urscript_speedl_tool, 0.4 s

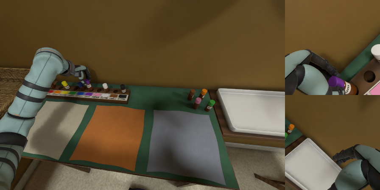R 418 210 128, 0 100 0, 19 0 98, 81, tips 13 -10 103, 18 89 104, 3 90 105. L -300 379 431, 0 100 0, -12 0 -99, 14, tips 11 -23 105, 19 -49 106, 3 -51 105. Base. Head 12 34. Camera 468, -4 76 65, 100 5 0

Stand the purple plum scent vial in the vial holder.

speedl(in_tool([0.000, 0.000, 0.000, 0.00, 0.00, 0.00]), a=5) # right
rq_move(0) # right
set_thumb([0.000, 0.000, 0.000]) # right
set_index([0.000, 0.000, 0.000]) # right
set_middle([0.000, 0.000, 0.000]) # right
speedl(in_tool([-0.001, 0.000, 0.008, 0.00, 0.00, 0.00]), a=5) # left
rq_move(254) # left
set_thumb([0.000, 0.000, 0.000]) # left
set_index([0.000, 0.000, 0.000]) # left
set_middle([0.000, 0.000, 0.000]) # left
set_base([0.000, 0.000, 0.000])
set_head([0.00, 0.00])
